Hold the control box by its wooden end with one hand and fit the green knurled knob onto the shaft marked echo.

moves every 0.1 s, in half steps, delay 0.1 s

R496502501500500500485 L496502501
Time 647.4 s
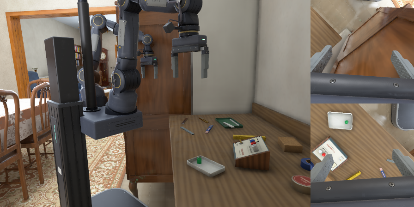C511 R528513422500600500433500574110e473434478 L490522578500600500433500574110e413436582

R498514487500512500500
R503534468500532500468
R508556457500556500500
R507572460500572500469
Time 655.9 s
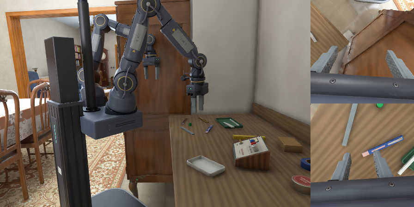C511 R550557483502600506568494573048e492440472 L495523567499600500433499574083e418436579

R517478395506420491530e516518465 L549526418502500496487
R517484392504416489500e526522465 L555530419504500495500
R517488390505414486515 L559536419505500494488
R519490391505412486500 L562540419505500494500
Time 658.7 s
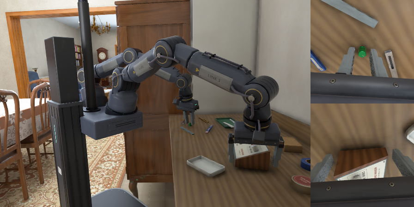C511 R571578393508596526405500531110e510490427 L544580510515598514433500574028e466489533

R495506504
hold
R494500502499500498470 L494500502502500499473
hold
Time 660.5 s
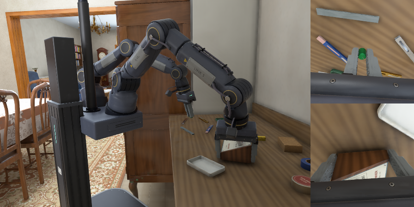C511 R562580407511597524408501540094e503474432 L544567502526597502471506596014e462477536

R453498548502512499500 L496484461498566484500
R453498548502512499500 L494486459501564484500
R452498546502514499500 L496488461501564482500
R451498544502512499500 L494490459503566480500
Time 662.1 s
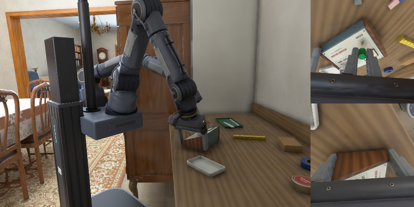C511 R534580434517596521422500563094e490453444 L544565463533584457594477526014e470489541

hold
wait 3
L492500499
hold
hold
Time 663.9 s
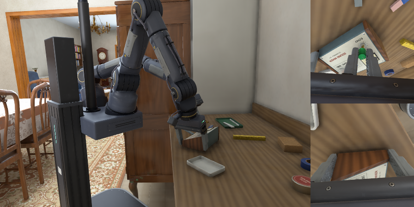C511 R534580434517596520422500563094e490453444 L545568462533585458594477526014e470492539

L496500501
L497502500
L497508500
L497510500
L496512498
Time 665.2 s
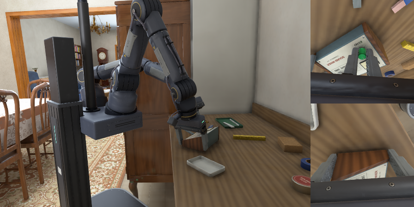C511 R534580434517596521422500563094e490453443 L547571461533584457594477526014e471497538

hold
L494512499
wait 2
L496508501
L494506502
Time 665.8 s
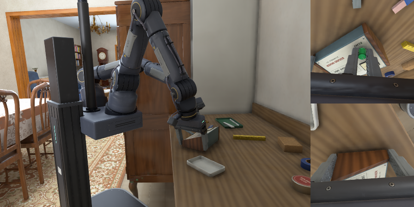C511 R534580434517596521422500563094e490453443 L547572460533584457594477526014e471497537

L492502503
L492500503
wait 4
L492500506
hold
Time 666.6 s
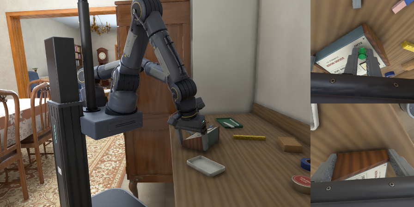C511 R534580434517596521422500563094e490453443 L547572460533584458594477526014e471497538

hold
hold
L492498503
hold
L492496503
hold
hold
L491498502
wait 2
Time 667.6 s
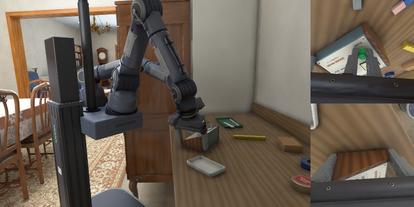C511 R534580434517596521421500562094e490453444 L547572461533584458594477526014e471496538

hold
L494498502500500500520
hold
hold
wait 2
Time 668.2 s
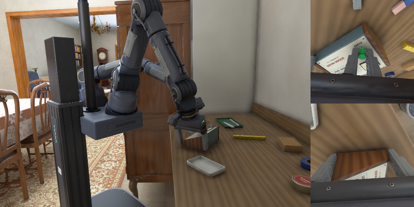C511 R534580434517596521422500562094e490453444 L547572461533585458594477526014e471496538

L491500502
L488492504500500500504
L484470512
L481448522500500500505
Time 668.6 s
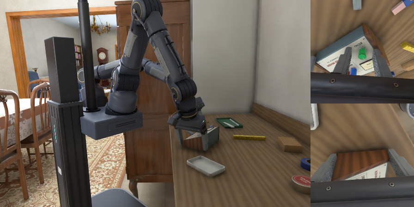C511 R534580434517596521422500563094e490453444 L546571461533585458594477526038e471495538

L478434531
R502500496 L476434538
R513500488502498499500 L477436542
R528498477502494499500 L480442543
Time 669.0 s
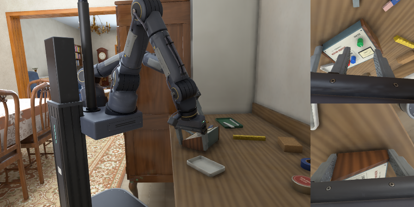C511 R534580434517596521422500562094e490453443 L543558467533585458594477526043e469483546

R540498467499492498500 L483454538
R548498461500490497500 L486468528500500500503
R548498457500490497500 L491486514
R545498456500490497500
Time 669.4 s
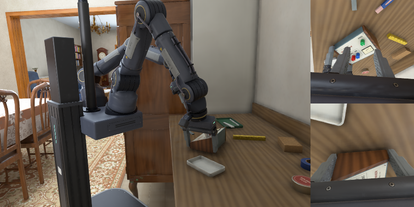C511 R542580428515596522418500558094e494457441 L541548475533585458594477527043e465474554

R543498458500488497500
R542496456502488499500 L496500501
R542496456502486499500
R540498453500486497500
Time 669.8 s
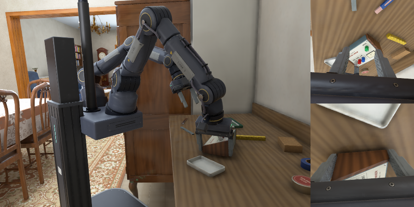C511 R552580418513596523413500550094e498464436 L540548476533585458594477526046e465473554

R540498453500486497500
R538498451500486497500
R537498452500488497500
R534498449502488499500
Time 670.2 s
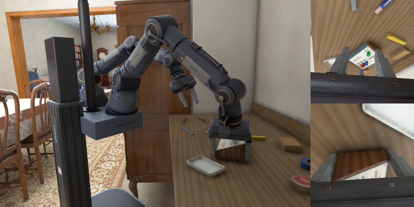C511 R561580408511596524408500540094e503473432 L541548476533585458594477526046e465473554

R532498449502490499500
R528498454500492497500
R520500460500494497500
R511500472502496499500
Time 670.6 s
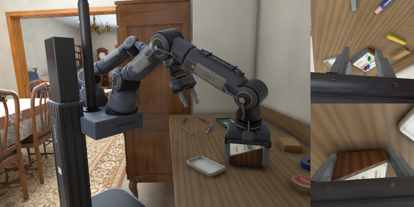C511 R569580397509596525405500532094e508485428 L541548476533585458594477526046e465473554

hold
hold
hold
hold
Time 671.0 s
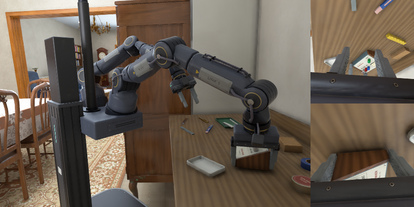C511 R571580393508596526405500531094e509490427 L540548476532585458594477526046e465473554

hold
R495498504 L494500499
L493500498
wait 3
R497498502502500499516
hold
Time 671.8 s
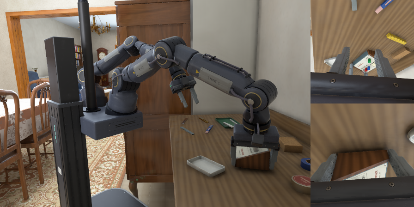C511 R571580393508596526405500531094e509490427 L540548475533585458594477526046e465473554

hold
hold
hold
hold
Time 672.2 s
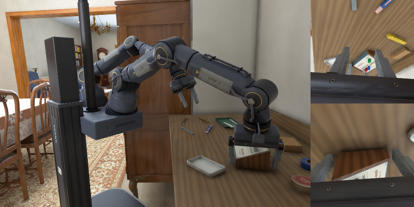C511 R571580393509596526405500531110e510491427 L540548475533585458594477526046e465473554

R493492500
R490470497
R487446492
R486428491
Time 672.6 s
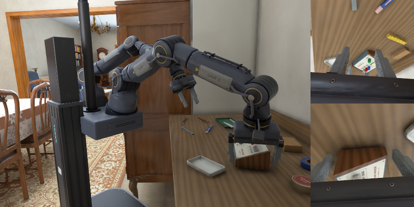C511 R571575392509596526405500531110e509489427 L540548475532585458594477526046e465473554

R484418492
R480414497
R480422500
R482438503
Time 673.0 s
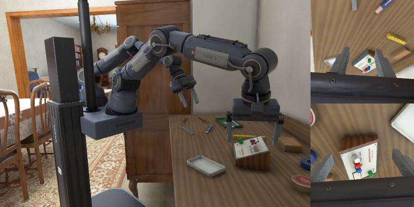C511 R568558391509596526405500531110e506481429 L540548475532585458594477526046e465473554

R488458504500500500500 L496500501
R491480504
hold
R494500502
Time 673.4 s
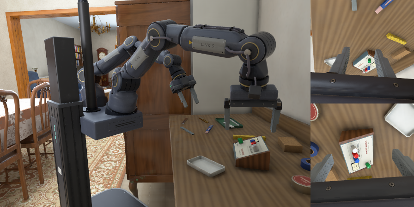C511 R567551391509596526405500531110e504476431 L540548475532585458594477526046e465473554

hold
hold
hold
hold
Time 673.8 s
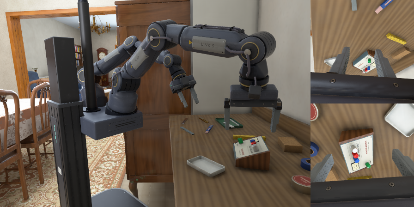C511 R567550391509596526405500531110e504476431 L540548475533585458594477526046e465473554

hold
hold
hold
hold
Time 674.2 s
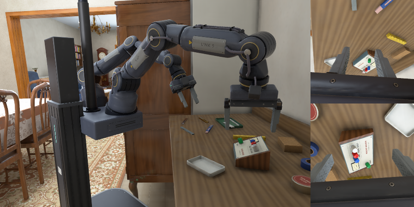C511 R567550391509596526405500531110e504476431 L540548475533585458594477526046e465473554

done
